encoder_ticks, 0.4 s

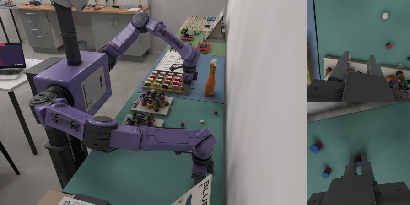R joints 96 25 66 56 -47 -91 55, 645 -216 21, 0 0 -100, 0 -100 0, 15. L joints 143 34 28 96 -25 -79 51, 529 266 146, 0 0 -100, 0 -100 0, 44. Torso joints 785. Base. Camera 638 -798 732, -23 82 -53, 96 27 -1
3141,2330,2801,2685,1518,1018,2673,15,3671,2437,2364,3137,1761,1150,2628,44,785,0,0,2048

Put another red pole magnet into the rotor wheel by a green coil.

3187,2355,2790,2768,1530,1007,2726,0,3672,2438,2364,3139,1760,1150,2629,44,785,0,0,2048
